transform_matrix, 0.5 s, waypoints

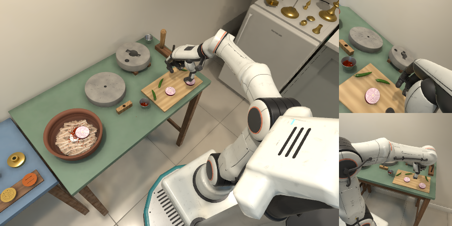R 529 -117 101, -1 1 -100, 94 34 0, 38, tips 22 25 166, 22 107 168, 9 62 105, -14 57 94, -31 56 85. Base. Camera 8 381 886, 39 -37 -84, -55 -83 11
matrix: -0.343 0.939 -0.008 0.529 0.939 0.343 0.010 -0.117 0.012 -0.004 -1.000 0.101; gripper: 0.038; thumb: 0.022 0.025 0.166; index: 0.022 0.107 0.168; middle: 0.009 0.062 0.105; ring: -0.014 0.057 0.094; little: -0.031 0.056 0.085
base: 0.000 0.000 0.000

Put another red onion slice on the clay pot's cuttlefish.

matrix: -0.344 0.939 -0.006 0.533 0.939 0.344 0.002 -0.226 0.004 -0.005 -1.000 0.076; ring: -0.014 0.057 0.093; little: -0.030 0.056 0.085
